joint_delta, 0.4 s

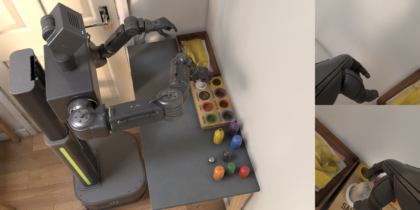R joints 89 5 -110 78 50 -66 94, 595 52 68, 5 0 -100, 100 -6 5, 52, tips 13 7 105, 20 72 105, 6 72 106, -9 34 56, -18 33 50. L joints 3 22 8 137 19 -65 10, 508 268 196, 62 -2 -79, -79 3 -62, 17, tips 12 -19 105, 13 -61 106, 5 -36 62, -8 -34 55, -18 -33 50. Torso joints 693. Base. Camera 257 -789 1311, 7 52 -85, 97 -23 -6

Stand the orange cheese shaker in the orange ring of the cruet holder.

R578584500656504429564501t500500500i500500500m500500500r500500499l500500500 L503500499501500496501501t500500500i500499501m500500499r500500499l500500499 T499 B500500500
